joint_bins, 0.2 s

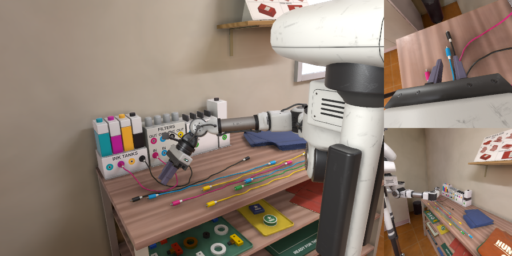R joints 47 87 -94 105 -73 50 -34, 744 194 66, 7 66 -75, 99 -11 0, 27. Torso joints 619. Base. Camera -80 507 532, 84 -45 -31, -49 -87 -6

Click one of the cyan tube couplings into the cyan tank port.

124 128 127 127 126 126 132 53 128 128 128 128
